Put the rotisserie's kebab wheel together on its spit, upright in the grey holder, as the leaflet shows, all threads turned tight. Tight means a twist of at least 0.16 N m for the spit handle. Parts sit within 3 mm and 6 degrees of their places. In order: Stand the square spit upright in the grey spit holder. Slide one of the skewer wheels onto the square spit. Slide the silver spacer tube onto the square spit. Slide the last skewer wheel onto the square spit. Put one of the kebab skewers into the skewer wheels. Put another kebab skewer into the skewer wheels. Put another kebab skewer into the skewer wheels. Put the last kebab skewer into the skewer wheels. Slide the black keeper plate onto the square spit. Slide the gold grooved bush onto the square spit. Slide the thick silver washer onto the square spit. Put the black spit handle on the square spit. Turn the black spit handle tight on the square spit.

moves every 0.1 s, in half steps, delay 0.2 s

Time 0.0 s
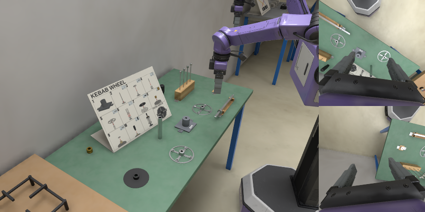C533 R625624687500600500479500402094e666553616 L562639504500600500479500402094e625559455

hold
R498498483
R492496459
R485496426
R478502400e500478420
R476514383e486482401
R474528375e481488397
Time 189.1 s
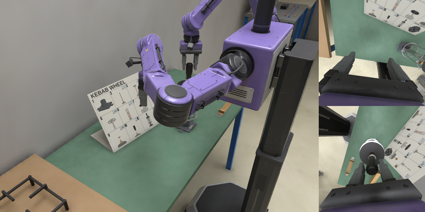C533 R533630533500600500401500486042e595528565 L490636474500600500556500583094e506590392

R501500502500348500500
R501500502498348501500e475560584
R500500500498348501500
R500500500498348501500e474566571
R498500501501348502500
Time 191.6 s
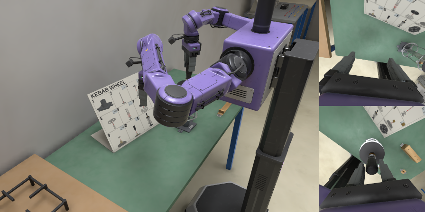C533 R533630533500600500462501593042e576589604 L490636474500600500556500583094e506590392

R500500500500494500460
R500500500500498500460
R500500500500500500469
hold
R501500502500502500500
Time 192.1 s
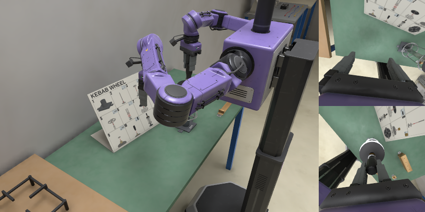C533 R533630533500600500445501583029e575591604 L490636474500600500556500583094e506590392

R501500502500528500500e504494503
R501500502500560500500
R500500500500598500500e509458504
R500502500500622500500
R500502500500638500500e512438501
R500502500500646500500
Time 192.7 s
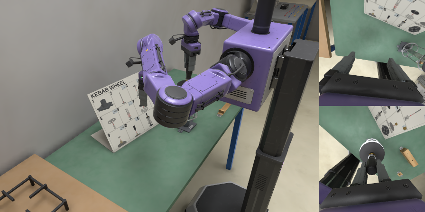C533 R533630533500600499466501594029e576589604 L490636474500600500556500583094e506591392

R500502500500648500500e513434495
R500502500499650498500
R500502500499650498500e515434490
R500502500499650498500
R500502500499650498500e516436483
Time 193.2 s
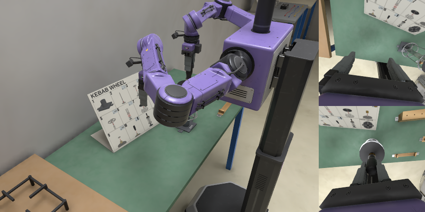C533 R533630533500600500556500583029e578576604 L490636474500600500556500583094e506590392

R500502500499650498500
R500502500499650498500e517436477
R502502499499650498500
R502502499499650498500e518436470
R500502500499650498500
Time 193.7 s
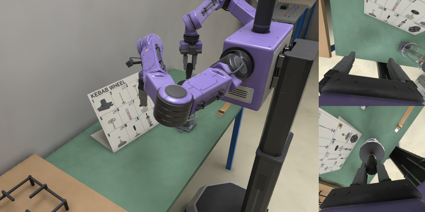C533 R533630533500600500600500499029e582562600 L490636474500600500556500583094e506590392

R500502500499650498500e519436463
R500502500499650498500
R500502500499650498500e520438453
R500502500499650498500
R500502500499650498500e522440443
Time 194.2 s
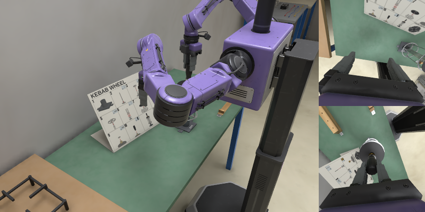C533 R533630533500600500554500416029e585549593 L490636474500600500556500583094e506590392

R502502499499650498500
R502502499499650498500e523444433
R502502499499650498500
R500502500499650498500e523452424
R500502500499650498500
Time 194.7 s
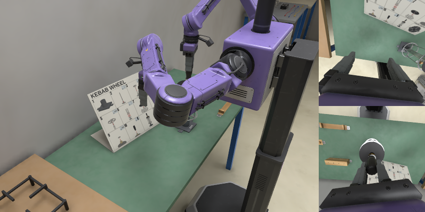C533 R533631533500600500459500409029e590537581 L490636474500600500556500583094e506590392

R500502500500650500500e522460418
R500502500500648500500
R500502500500632500500
R500502500500612500500
R500502500500578500500
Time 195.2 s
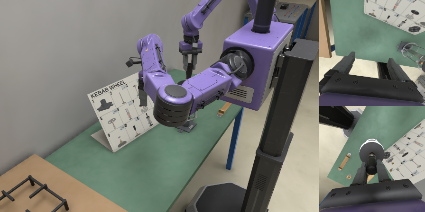C533 R533631533500600500401500484029e594528566 L490636474500600500556500583094e506590392

hold
hold
hold
hold
hold
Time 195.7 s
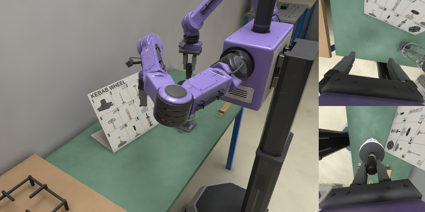C533 R533631533500600500406500535029e596526556 L490636474500600500556500583094e506590392

R500500500500498500513
hold
R500500500500496500500
R500500500500472500500
R502500499500438500500e490512544
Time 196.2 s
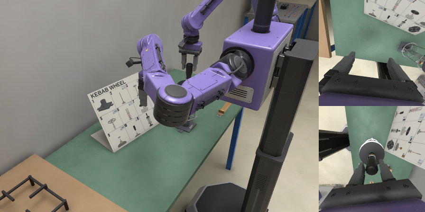C533 R533631533500600500407500536042e596526556 L490636474500600500556500583094e506590392

R502500499500402500500
R500500500500374500500
R499500503500360500500e477534589
R499500503500352500500
R500500500498350501500
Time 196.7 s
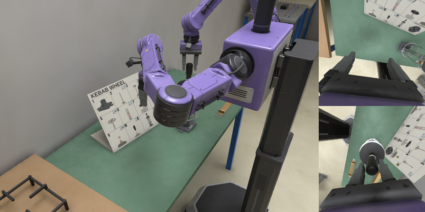C533 R533631533500600500400500496042e595528563 L490636474500600500556500583094e506590392

R500500500498348501500e476552586
R500500500500348500500
R500500500501348502500e474562578
R498500501501348502500
R498500501498348501500e475570568
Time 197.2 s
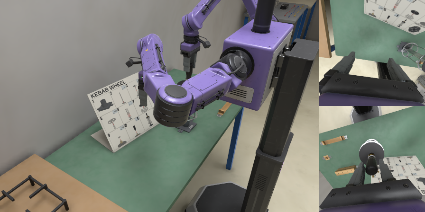C533 R533631533500600499449500414042e590536580 L490636474500600500556500583094e506590392

R498500501500350500500
R500500500500350500500e477572555
R500500500501348502500
R500500500501348502500e480572547
R500500500500348500500
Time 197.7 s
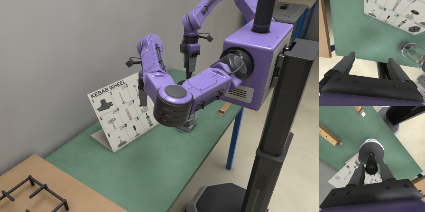C533 R533631533501600500545499411042e585548592 L490636474500600500556500583094e506590392

R501500502500348500500e480572535
R500500500500348500500
R500500500500348500500e480574526
R498500501498348501500
R500500500498348501500e484574520
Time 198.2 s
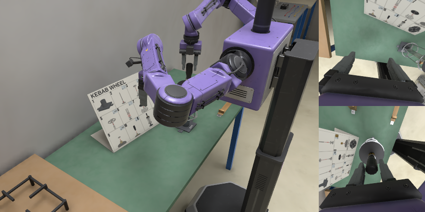C533 R533631533501600500600499491042e582562600 L490636474500600500556500583094e506590392

R501502502498348501500
R501502502501348502500e482574509
R500502500501348502500
R500500500501348502500e484574504
R500500500500348500500
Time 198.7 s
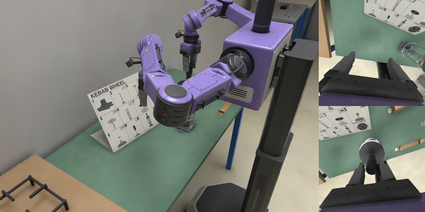C533 R533631533501600499561500579042e578575604 L490636474500600500556500583094e506590392

R500500500500350500500
R500500500498364501500e489566497
R500500500498386501500
R500500500498422501500
R500500500500456500500
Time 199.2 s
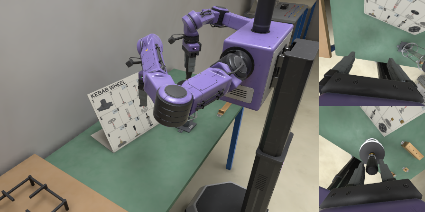C533 R533631533501600500467500594042e576588604 L490636474500600500556500583094e506590392

hold
R500500500500492500460
R500500500500498500460
R500500500500500500469
hold
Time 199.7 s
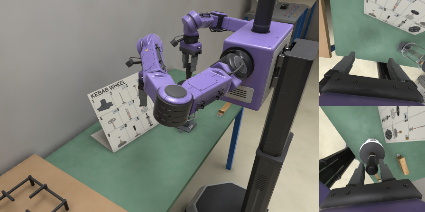C533 R533631533500600499437501578031e575593603 L490636474500600500556500583094e506590392

R500500500500502500500
R500500500500526500500
R500500500500558500500e504478503
R501500502500594500500
R501500502500618500500
R501500502500634500500e513436502
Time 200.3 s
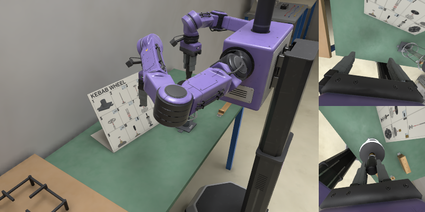C533 R533631533501600499445501584029e575592604 L490636474500600500556500583094e506590392

R500500500502642499500
R500500500502644499500e512434498
R500500500501646497500
R500500500499646498500e513436491
R502500499499646498500
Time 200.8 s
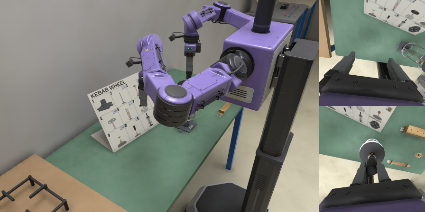C533 R533631533500600499526501596029e577580604 L490636474500600500556500583094e506590392

R502500499499646498500e515436485
R502500499499644498500
R500500500499644498500e515438481
R500500500499646498500
R500500500499646498500e515438474
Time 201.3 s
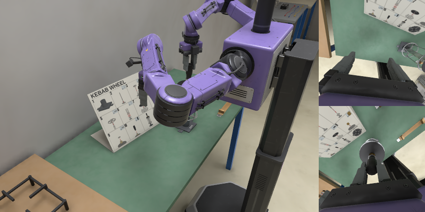C533 R533631533500600500594500534029e580568602 L490636474500600500556500583094e506590392

R500500500499646498500
R500500500499646498500e518438466
R500500500499646498500
R500500500499646498500e519438458
R500500500499644498500
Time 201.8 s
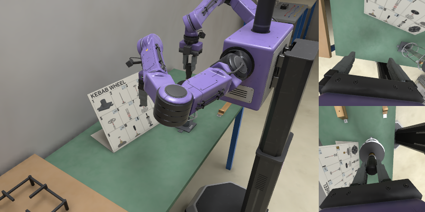C533 R533631533500600500582500442029e584555597 L490636474500600500556500583094e506590392

R500500500499630498500
R500500500499610498500e515456460
R500500500499576498500
hold
hold
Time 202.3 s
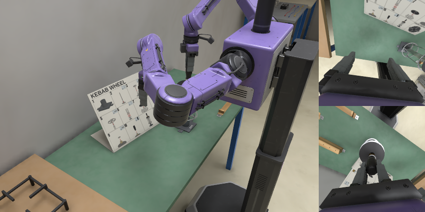C533 R533631533500600500505500400029e587543588 L490636474500600500556500583094e506590392

hold
hold
hold
R502500499497516499500
R502500499497532499500
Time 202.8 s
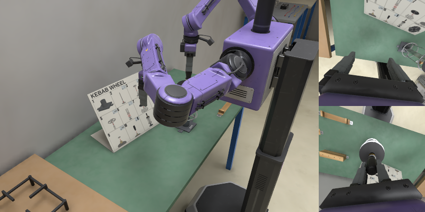C533 R533631533500600500487500401029e588541586 L490636474500600500556500583094e506590392

R502500499497546499500
R502500499499552498500
R501500497499554498500e507482478
R499500498499552498500
R500500500497538499500
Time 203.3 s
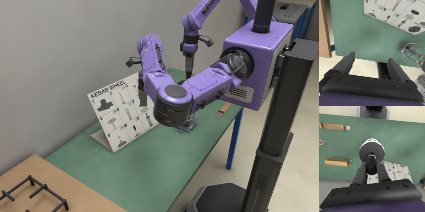C533 R533631533500600500465500406029e589538583 L490636474500600500556500583094e506590392

hold
hold
hold
hold
hold
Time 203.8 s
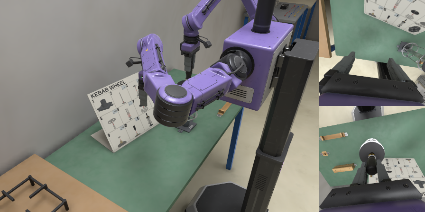C533 R533631533500600500447500415029e590536580 L490636474500600500556500583094e506590392

R500500500497508499500
R499500498497516499500
R499500498497522499500
R499500498497524499500
R499500498497524499500
R500500500497522499500
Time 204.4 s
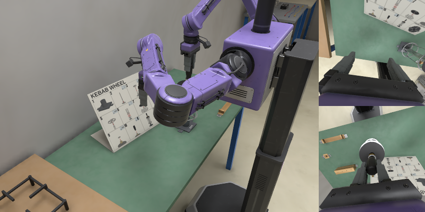C533 R533631533500600500441500419029e590535579 L490636474500600500556500583094e506590392

R500500500497518499500
hold
hold
hold
hold
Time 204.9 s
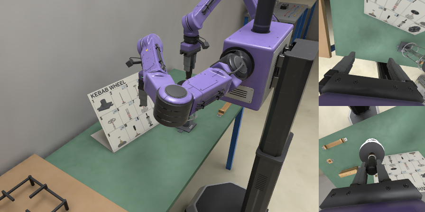C533 R533631533500600500433500426029e591534577 L490636474500600500556500583094e506590392

R499500498498498501500
R499500498498494501500
R499500498498490501500
R500500500497488499500
R500500500497490499500
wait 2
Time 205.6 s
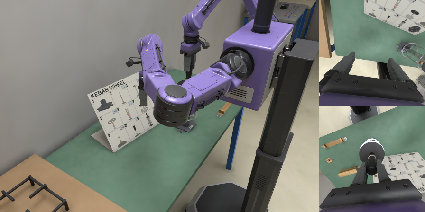C533 R533631533500600500435500424029e591534577 L490636474500600500556500583094e506590392

hold
hold
R501500497500498500520
hold
hold
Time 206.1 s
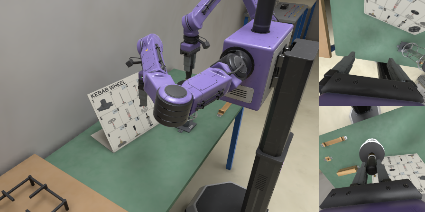C533 R533631533500600500437500422030e591535578 L490636474500600500556500583094e506590392

R500500500
R501488502e505502509
R501464502e516498512
R501440502
R501422502
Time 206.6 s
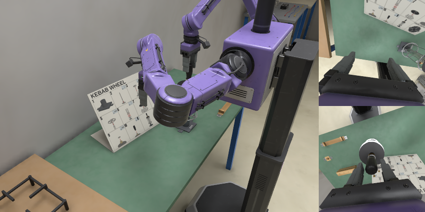C533 R533630533500600500438500421049e591535578 L490636474500600500556500583094e506590392

R511420517
R525430539
R542446566e577498550
R558466591
R567480605
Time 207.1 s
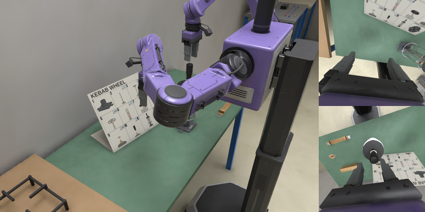C533 R535617536500600500438500421049e598532580 L490636474500600500556499583094e506590392

R572488609499500498500e600536580
R566492598e589548582
R554494580e573548568
R538498559
hold
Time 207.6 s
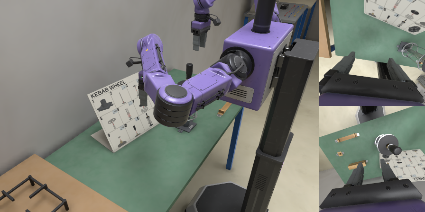C533 R547612554500600499438499421049e616536594 L490636474500600500556500583094e506590392

hold
R503500505
hold
hold
hold
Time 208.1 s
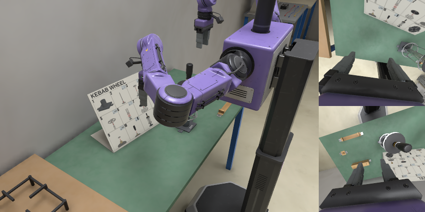C533 R550612560500600499438500421049e623541599 L490636474500600500556500583094e506590392

hold
hold
hold
hold
hold
hold
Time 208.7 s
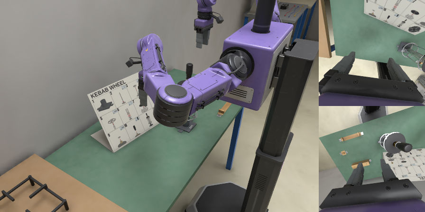C533 R550612560500600499438500421049e623541599 L490636474500600500556500583094e506590392

hold
hold
hold
hold
hold
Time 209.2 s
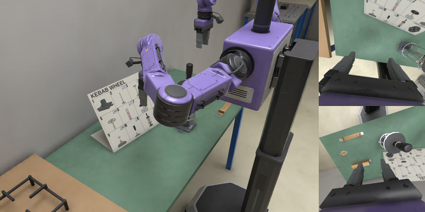C533 R550612560500600499438500421049e623541599 L490636474500600500556500583094e506590392

done
